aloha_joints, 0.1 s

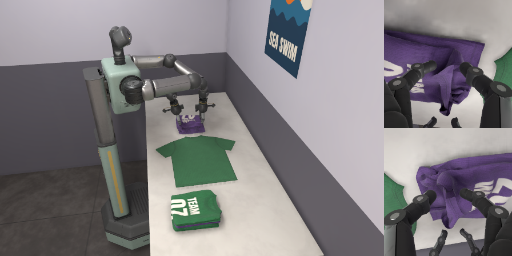R joints 92 2 -113 108 -68 -20 121, 424 44 883, 23 5 -97, 26 96 11, 34, tips 0 -27 145, 23 102 129, 0 25 147, -23 103 129. L joints 92 -6 -122 60 -69 16 -127, 584 6 876, -2 11 -99, -25 -96 -10, 33, tips 0 26 145, 23 -103 129, 0 -25 146, -23 -102 130. Torso joints 788. Base. Camera -170 -1599 1939, 33 78 -54, 92 -40 -1
[1.606, -0.103, -2.127, 1.042, -1.201, 0.280, -2.214, 0.26, 0.000, 0.026, 0.145, 0.023, -0.103, 0.129, 0.000, -0.025, 0.146, -0.023, -0.102, 0.130, 1.599, 0.038, -1.980, 1.893, -1.187, -0.341, 2.106, 0.27, 0.000, -0.027, 0.145, 0.023, 0.102, 0.129, 0.000, 0.025, 0.147, -0.023, 0.103, 0.129, 0.788, 0.000, 0.000, 0.000]

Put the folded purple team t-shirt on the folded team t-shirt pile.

[1.610, -0.078, -2.130, 1.059, -1.196, 0.277, -2.224, 0.26, 0.000, 0.027, 0.145, 0.023, -0.103, 0.129, 0.000, -0.025, 0.146, -0.023, -0.102, 0.129, 1.595, 0.012, -1.972, 1.857, -1.190, -0.330, 2.099, 0.27, 0.000, -0.027, 0.145, 0.023, 0.103, 0.129, 0.000, 0.025, 0.147, -0.023, 0.103, 0.129, 0.788, -0.002, -0.009, 0.000]
